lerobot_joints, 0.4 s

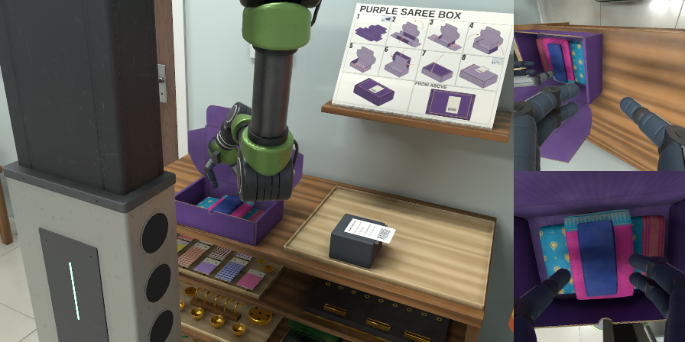R joints -35 6 90 30 -67 116, 463 93 110, 17 0 -98, 1 -100 0, 64, tips 0 -41 146, 12 40 147, -12 41 147. L joints 29 -5 118 -4 -98 -119, 417 333 193, 16 -50 -85, 9 87 -49, 45, tips 0 32 146, 12 -30 147, -12 -31 147. Torso joints 720. Base. Camera -617 -543 715, 82 41 -41, 46 -89 3
{"right_j1.pos": -35.1, "right_j2.pos": 5.9, "right_j3.pos": 90.0, "right_j4.pos": 29.8, "right_j5.pos": -66.7, "right_j6.pos": 116.0, "right_grip.pos": 51, "right_thumb_x.pos": 0.0, "right_thumb_y.pos": -40.8, "right_thumb_z.pos": 145.7, "right_index_x.pos": 11.5, "right_index_y.pos": 40.1, "right_index_z.pos": 146.6, "right_middle_x.pos": -11.5, "right_middle_y.pos": 40.8, "right_middle_z.pos": 146.7, "left_j1.pos": 28.9, "left_j2.pos": -5.5, "left_j3.pos": 117.6, "left_j4.pos": -3.8, "left_j5.pos": -97.7, "left_j6.pos": -118.8, "left_grip.pos": 36, "left_thumb_x.pos": 0.0, "left_thumb_y.pos": 31.7, "left_thumb_z.pos": 145.6, "left_index_x.pos": 11.5, "left_index_y.pos": -30.3, "left_index_z.pos": 146.7, "left_middle_x.pos": -11.5, "left_middle_y.pos": -30.8, "left_middle_z.pos": 146.8, "t1.pos": 719.9, "forward.pos": 0.0, "left.pos": 0.0, "turn_left.pos": 0.0}

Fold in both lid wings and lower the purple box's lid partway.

{"right_j1.pos": -35.1, "right_j2.pos": 5.9, "right_j3.pos": 89.0, "right_j4.pos": 30.0, "right_j5.pos": -65.8, "right_j6.pos": 115.5, "right_grip.pos": 50, "right_thumb_x.pos": 0.0, "right_thumb_y.pos": -40.7, "right_thumb_z.pos": 145.8, "right_index_x.pos": 11.5, "right_index_y.pos": 40.2, "right_index_z.pos": 146.6, "right_middle_x.pos": -11.5, "right_middle_y.pos": 39.7, "right_middle_z.pos": 146.7, "left_j1.pos": 28.9, "left_j2.pos": -5.7, "left_j3.pos": 116.8, "left_j4.pos": -3.8, "left_j5.pos": -96.6, "left_j6.pos": -118.8, "left_grip.pos": 36, "left_thumb_x.pos": 0.0, "left_thumb_y.pos": 31.7, "left_thumb_z.pos": 145.5, "left_index_x.pos": 11.5, "left_index_y.pos": -30.9, "left_index_z.pos": 147.1, "left_middle_x.pos": -11.5, "left_middle_y.pos": -30.9, "left_middle_z.pos": 146.7, "t1.pos": 761.2, "forward.pos": 0.0, "left.pos": 0.0, "turn_left.pos": 0.0}
